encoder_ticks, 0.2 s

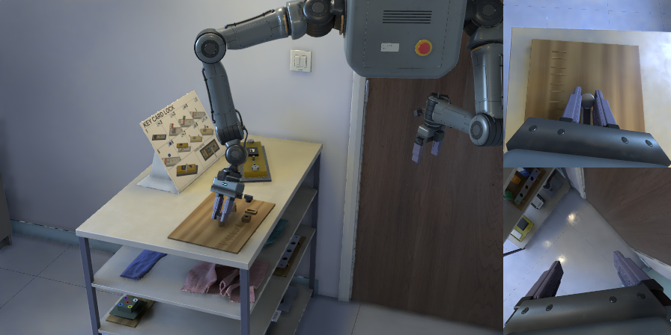R joints -34 6 -20 123 34 -82 127, 235 -176 107, 9 7 -99, 63 -78 1, 94. L joints -38 78 -56 98 -24 -32 67, -147 541 40, -45 23 -86, 46 89 0, 24. Torso joints 608. Base. Camera -1853 307 1040, 90 7 -43, 7 -100 -1
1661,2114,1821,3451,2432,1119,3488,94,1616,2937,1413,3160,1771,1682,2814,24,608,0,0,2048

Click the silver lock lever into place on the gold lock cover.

1661,2115,1821,3451,2432,1119,3488,94,1616,2937,1413,3160,1771,1683,2814,14,608,0,0,2048
